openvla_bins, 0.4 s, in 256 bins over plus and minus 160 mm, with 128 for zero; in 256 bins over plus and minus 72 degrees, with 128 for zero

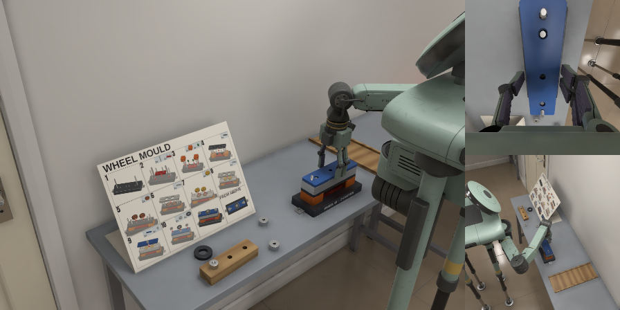R 314 41 1420, 0 86 51, 63 40 -67, 66. Base. Camera 865, 0 -86 -50

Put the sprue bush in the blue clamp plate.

113 119 105 128 123 125 140 128 128 128
